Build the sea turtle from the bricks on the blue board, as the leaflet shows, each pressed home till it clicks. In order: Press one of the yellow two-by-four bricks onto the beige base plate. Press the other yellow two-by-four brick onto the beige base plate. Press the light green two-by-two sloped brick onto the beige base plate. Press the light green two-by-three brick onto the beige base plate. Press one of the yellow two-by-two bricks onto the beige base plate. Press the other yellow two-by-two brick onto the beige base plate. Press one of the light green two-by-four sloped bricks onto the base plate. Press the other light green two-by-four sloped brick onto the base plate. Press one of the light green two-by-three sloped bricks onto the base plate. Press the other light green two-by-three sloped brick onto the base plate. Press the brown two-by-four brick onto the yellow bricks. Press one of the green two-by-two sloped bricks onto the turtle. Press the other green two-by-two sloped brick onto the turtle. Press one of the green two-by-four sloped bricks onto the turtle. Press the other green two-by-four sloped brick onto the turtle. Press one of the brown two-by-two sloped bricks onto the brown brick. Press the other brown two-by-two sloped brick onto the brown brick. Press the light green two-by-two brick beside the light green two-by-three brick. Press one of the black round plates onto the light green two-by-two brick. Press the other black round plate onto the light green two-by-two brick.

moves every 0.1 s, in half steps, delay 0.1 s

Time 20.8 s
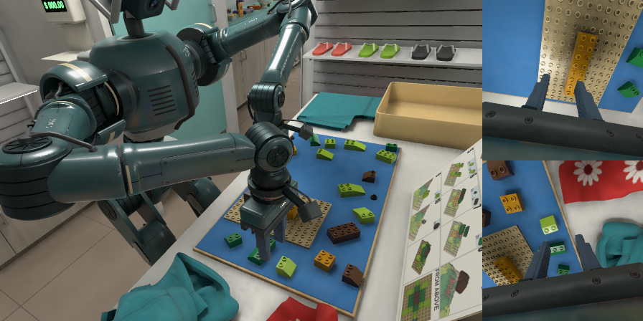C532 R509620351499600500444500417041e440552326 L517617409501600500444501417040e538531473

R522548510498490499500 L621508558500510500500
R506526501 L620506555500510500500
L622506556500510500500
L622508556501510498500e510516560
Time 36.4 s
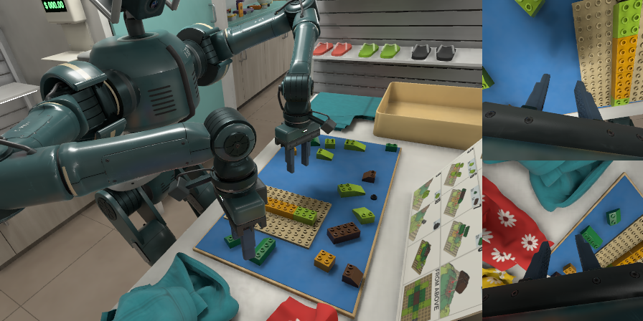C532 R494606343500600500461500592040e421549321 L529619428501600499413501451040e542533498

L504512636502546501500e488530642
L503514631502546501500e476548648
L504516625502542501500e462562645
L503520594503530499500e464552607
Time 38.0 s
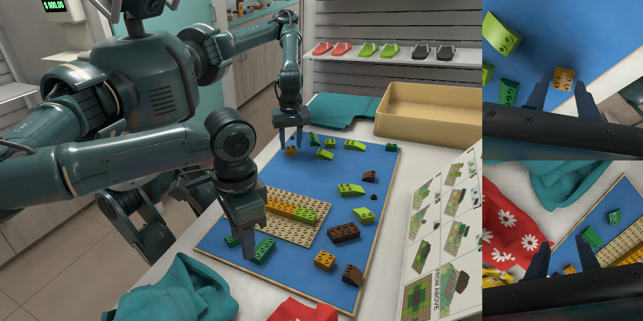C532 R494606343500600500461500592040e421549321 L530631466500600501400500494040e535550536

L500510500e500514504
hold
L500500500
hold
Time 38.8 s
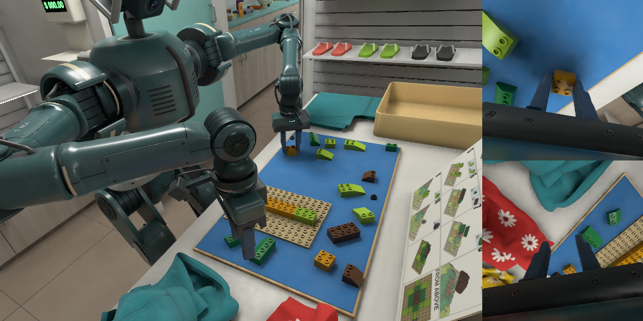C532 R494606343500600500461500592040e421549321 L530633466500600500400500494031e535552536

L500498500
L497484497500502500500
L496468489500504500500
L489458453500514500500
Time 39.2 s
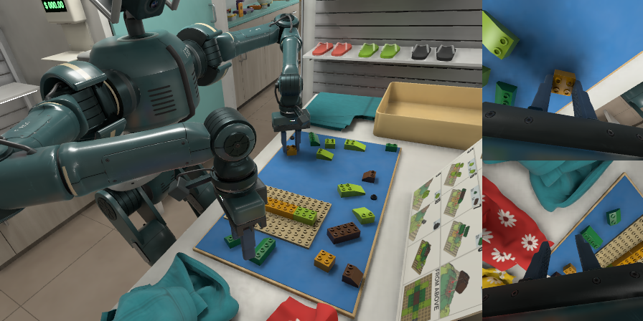C532 R494606343500600500461500592040e421549321 L530631465500600500400500495030e535550536

L477460412500526500500
L467472379500534500500e548468366
L464486367500538500500e539476344
L464494362500540500500e524488342
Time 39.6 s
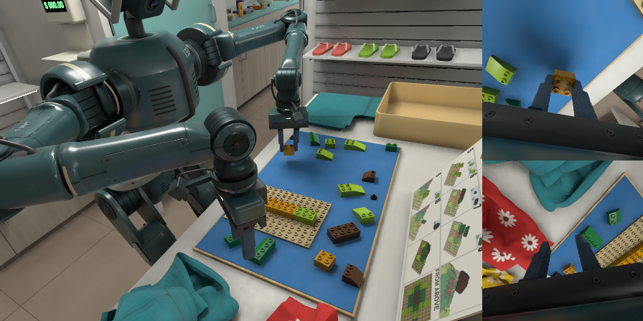C532 R494606343500600500461500592040e421549321 L525624446500600501401500514030e544545511

L462496363499542502500e509498352
L463498366499540502500
L464500371497538501500
L473506400497528501500
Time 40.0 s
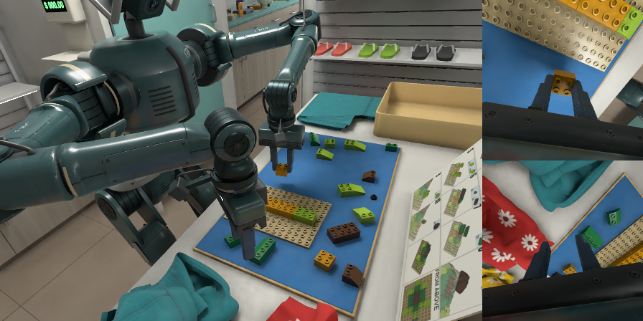C532 R494606343500600500461500592040e421549321 L517623418500600501409499542030e543545481

L485514436498516499500
L496512470498508499500
hold
L501500498500500500500
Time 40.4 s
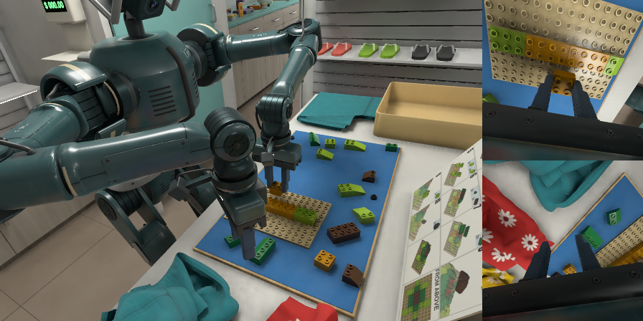C532 R494606343500600500461500592040e421549321 L514625406500600501415500552030e541548472

hold
hold
hold
L500506500
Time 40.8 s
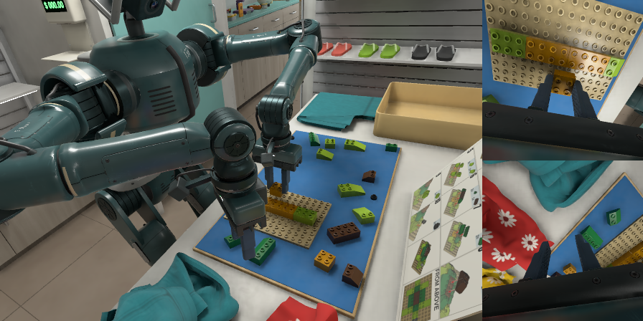C532 R494606343500600500461500592040e421549321 L514625406500600501415500552030e541548472

L498512499498500499500
L499516497
L499518497
L499518497
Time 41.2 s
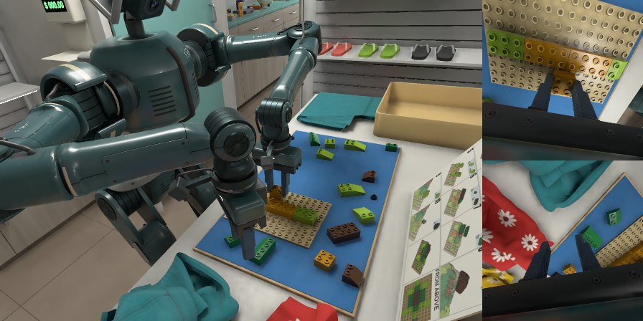C532 R494606343500600500461500592040e421549321 L514628406500600500415500552030e541549471

L499514497
L499508497
L498506499
L500506500
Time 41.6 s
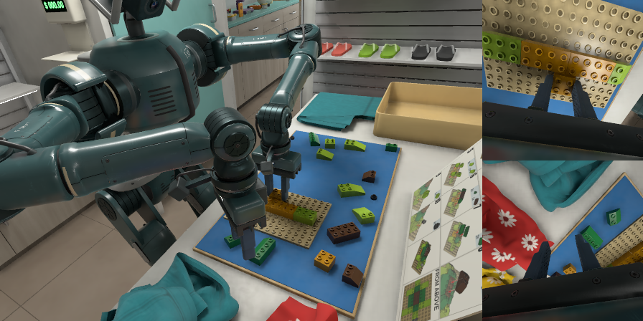C532 R494606343500600500461500592040e421549321 L514630405501600500415500552030e541551471

L500508500
L500512500
L500520500
L502526501
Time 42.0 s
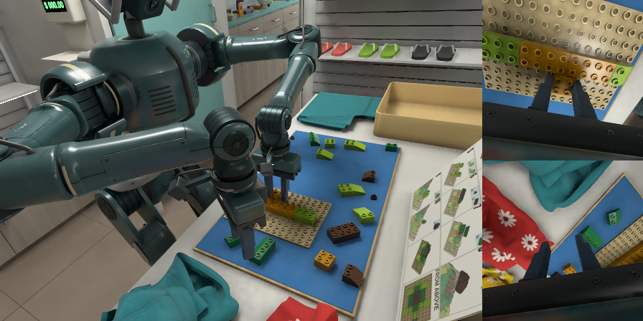C532 R494606343500600500461500592040e421549321 L513631405501600500415501552030e541551470

L502528501
hold
hold
L502516501
L502506501
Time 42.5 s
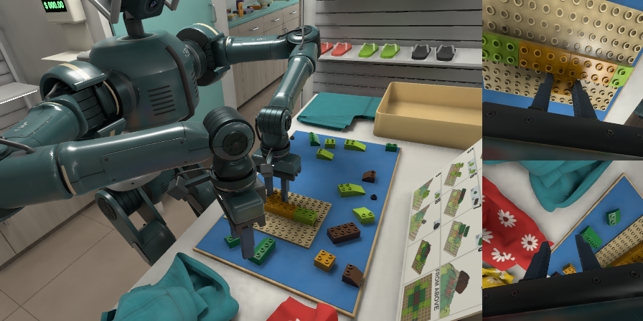C532 R493606343500600500461500592040e421549321 L513631405501600500415501552030e541552470

L500504500
hold
hold
hold
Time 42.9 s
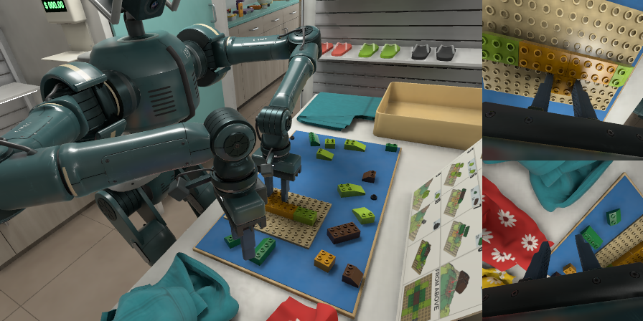C532 R494606343500600500461500592040e421549321 L514631405500600500415500552030e541552470

L500500500
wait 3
L500500500500500500510
hold
hold
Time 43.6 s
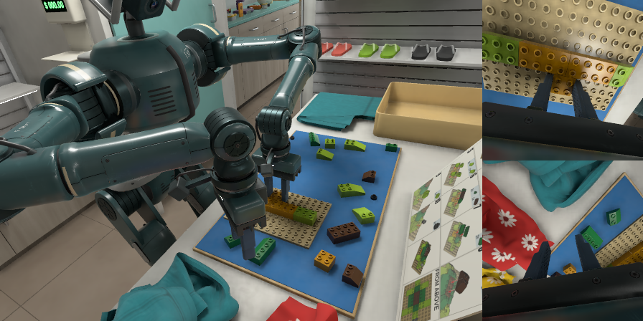C532 R494606343500600500461500592040e421549321 L513631405500600500415500552040e541552470

hold
hold
R514504504500496500500 L500488500500498500500
R531510510500492500500 L503472503500496500500
R561520519500482500500 L522454519498484499500
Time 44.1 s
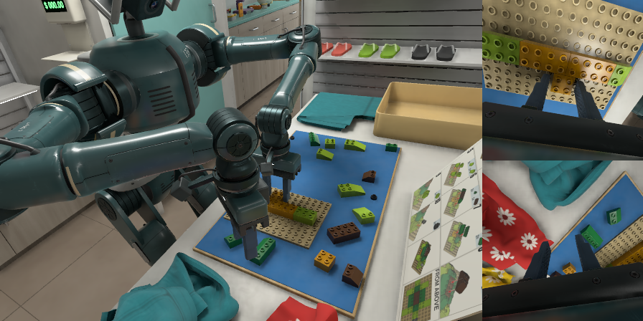C532 R496607344500600500459500591040e424549322 L514629405500600500414500551040e541550471

R589530528500472500500 L545444541500468500500
R609536537500464500500 L570458563500450500500
R619538539500460500500 L586486577500438500500
R613546537499460497500 L593504585500432500500
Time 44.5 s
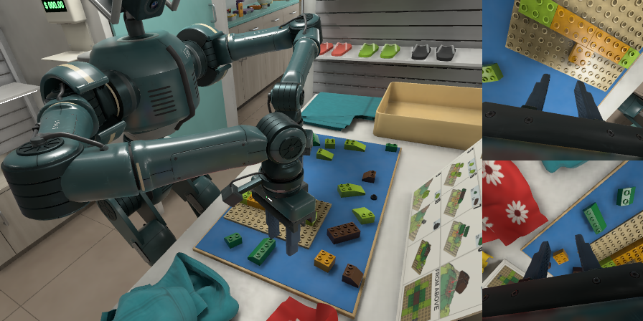C532 R517614350500600500439499579040e445552329 L527621417501600500402501520040e544546487

R600556533499464497500 L597506586499430502500
R568556520501474498500 L597506586500432500500e498502591
R535546510500484500500 L597506586502432501500e492500584
R511528501 L595506585502432501500e489504576
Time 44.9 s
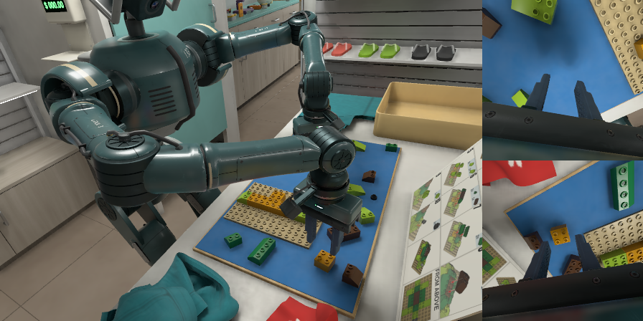C532 R532624355500600501424499565040e460559338 L547622435500600500404500471040e544546507

R503512499 L595506585500432500500e486508573
L594506587500432500500e485510566
R500500500 L595506585500432500500e486506551
L592506582500434500500
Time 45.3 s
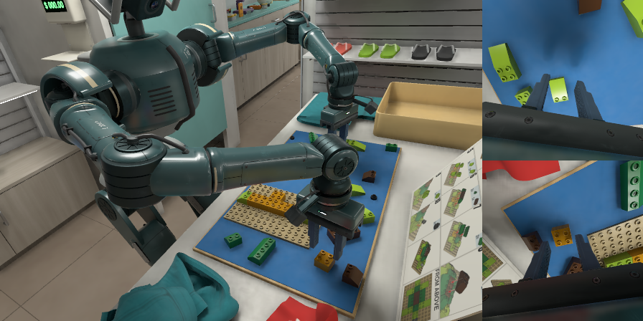C532 R533626355500600500424500565040e460559338 L567623453500600500430499428040e541548521

L586506577501440498500
L565508561500458500500
L542512537500476500500
L521508516
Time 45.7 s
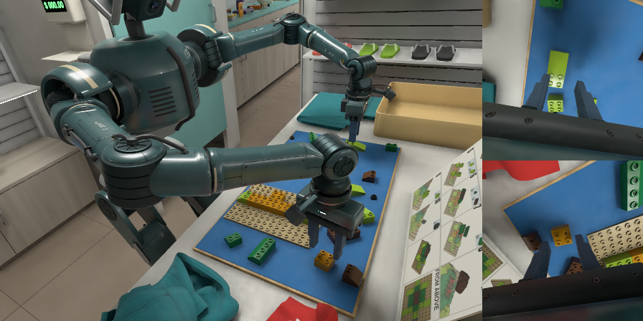C532 R533626355500600500424500565040e460559338 L581625466500600499457499410040e540550526

L506504505501498498500
hold
L500500500
R500500500500498500500
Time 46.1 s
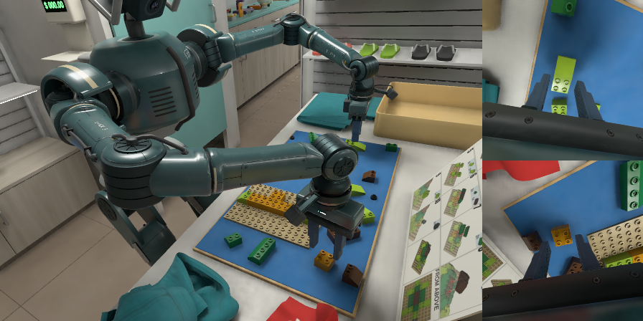C532 R533626355500600500424500565040e460559338 L582626467500600500458500409040e540550526

R500508500
R500518500500498500500
R500528500
R502532501
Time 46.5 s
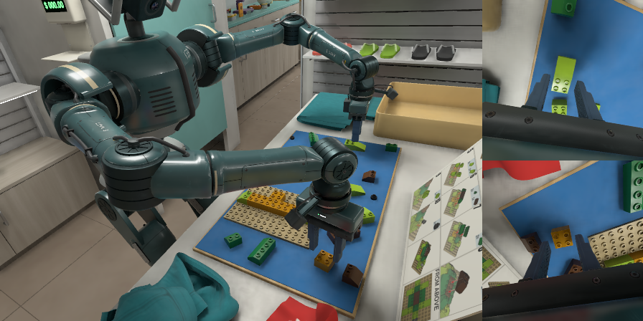C532 R533629355500600500423500564040e460561338 L582625467500600500458500409040e540550526

R500528500
R500520500
R501510498
hold
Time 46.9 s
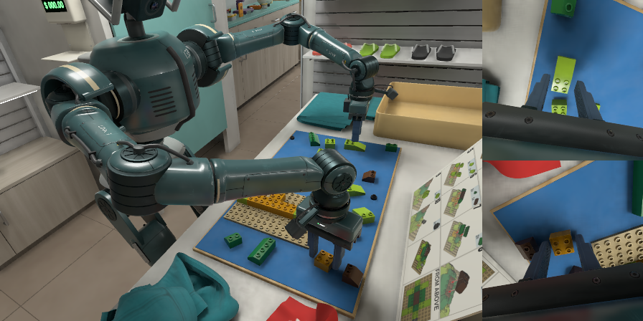C532 R533634355500600500423500564040e460563339 L582625467500600500458500409040e540550526

R500500500
hold
R500500500500500500460
hold
hold
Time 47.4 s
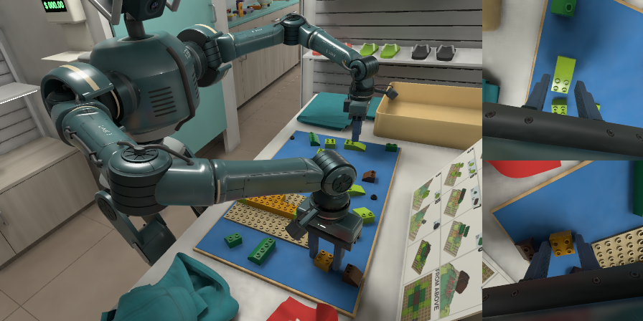C532 R533634355500600500423500564031e460563339 L582625467500600500458500409040e540550526

hold
hold
R497486503
R491468509500498500500
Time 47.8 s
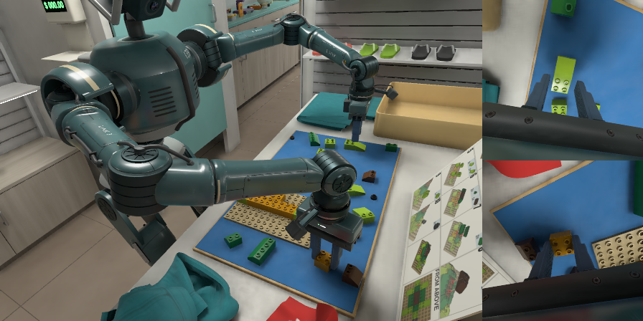C532 R533633355500600500423500564030e460563339 L582625467500600500458500409040e540550526

R473456536500496500500e483468485 Le499500502
R447456568500492500500
R426470594500488500500
R417486605501486503500
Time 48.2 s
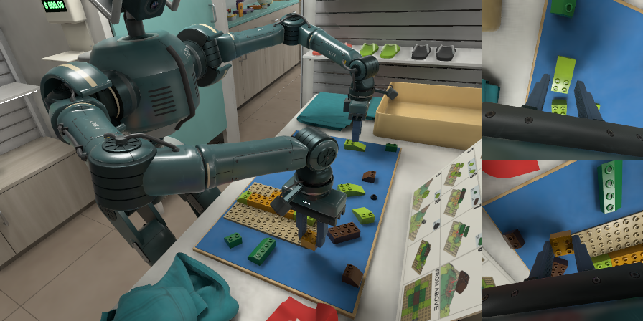C532 R523624368501600500419501559030e456557335 L582625467500600500458500409040e540550526

R417496605501486503500
R418498601501486503500
R435506578502490501500
R459514551502494501500
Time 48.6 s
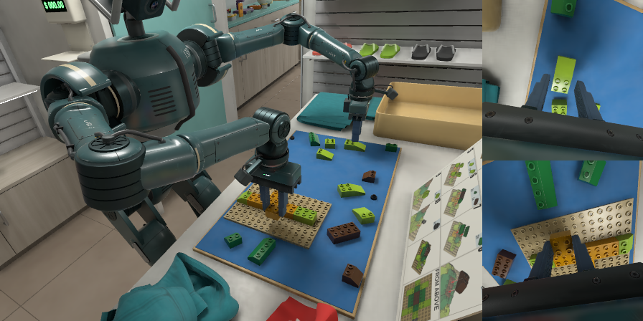C532 R507624388500600500414500551030e455556334 L582625467500600500458500409040e540550526

R481514527
hold
hold
hold
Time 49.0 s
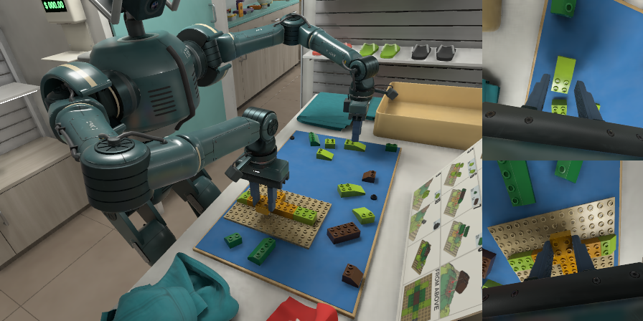C532 R504625391500600501414499551030e455557334 L582625466500600500458500409040e540550526

hold
R500506500
R502512501
R504516502
R503516503
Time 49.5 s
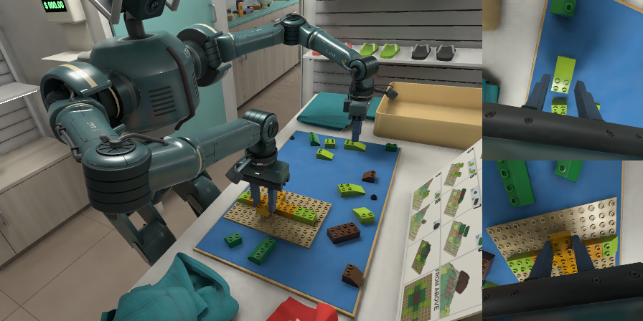C532 R505628391500600501414499551030e456559335 L582625467500600500458500409040e540550526

R501516503
R501514503500502500500
R502510501
R502506501
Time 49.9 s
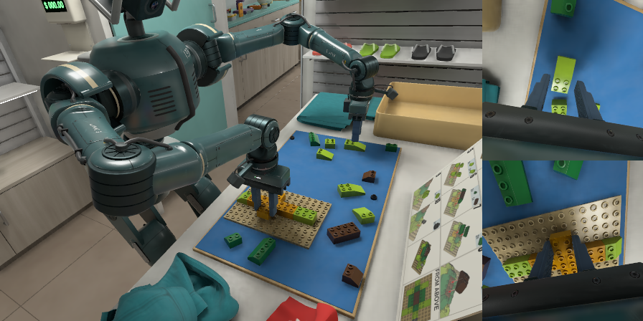C532 R505630392499600501414499551030e456560335 L582625467500600500458500409040e540550526

R500504500
R500508500 L500502500
R500514500e502498501 L500510500
R500520500 L498520499502500501500
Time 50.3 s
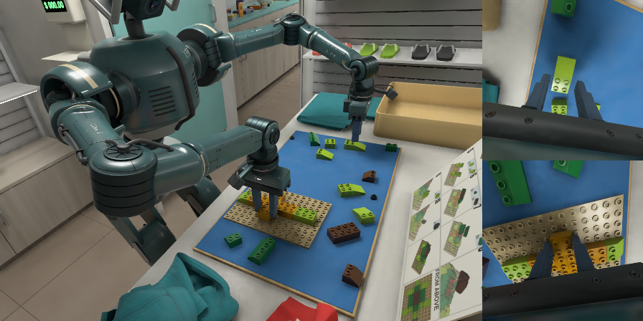C532 R505631392500600501414499551030e457560335 L582626467500600499458500409040e540551526

R500526500 L501528498
R500528500499500502500 L501530498
R498530499 L503526499
R498528499 L503518499
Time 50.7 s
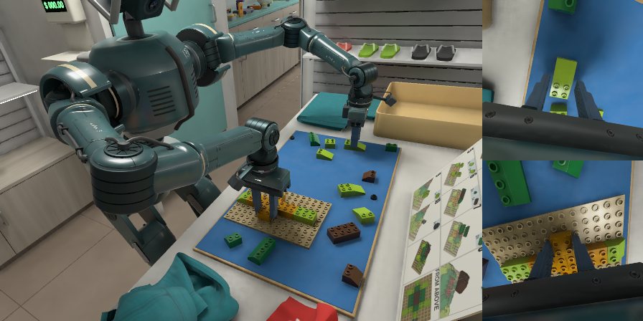C532 R505632392500600501414500551030e457560336 L581632467500600500458500409040e541553524

R498516499 L503510499
R498506499
R500504500
hold
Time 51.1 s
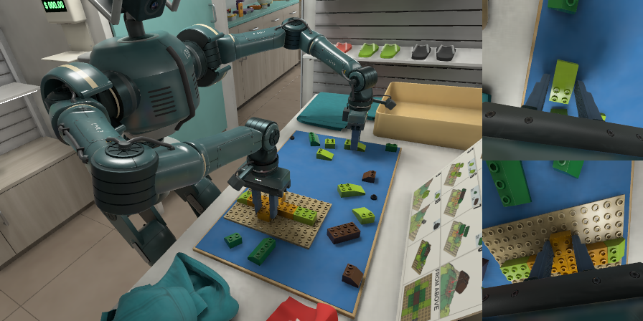C532 R505632392500600501414499551030e457560336 L582633467500600500458500409040e541553524

hold
hold
R500500500500500500500
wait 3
R500500500500500500510 L500500500500500500460
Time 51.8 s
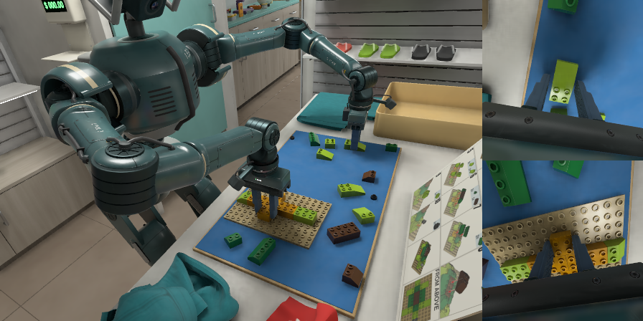C532 R505632392500600501414499551030e457560336 L582633466500600500458500409040e541553524

hold
hold
hold
hold
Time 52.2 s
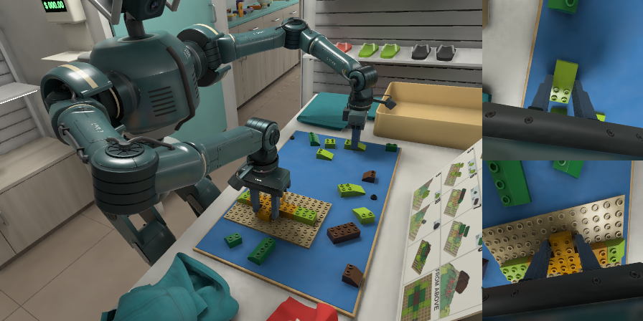C532 R505632392500600501414499551040e457560336 L582633466500600500458500409030e541553524

R501486498 L499488497
R498468495500502500500 L495472491500504500500
R490442473500510500500 L475460469500518500500
R479426444500518500500 L452458441500534500500
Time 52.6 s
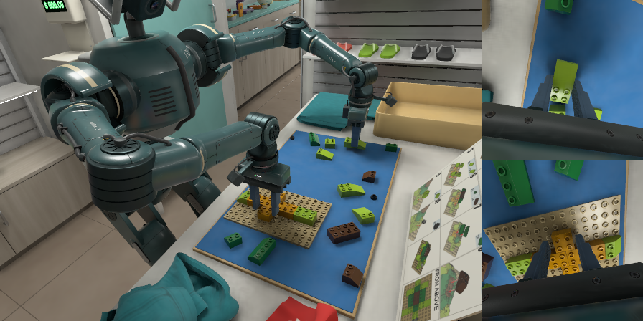C532 R504625390500600501416499554040e455557334 L580628464500600500453500412030e541552524

R471434410500524500500 L434470414500546500500
R466454387500526500500 L423486403500554500500
R462468377500528500500 L419498399502558501500e517490435
R460470376500528500500 L417500398500558500500e515490423
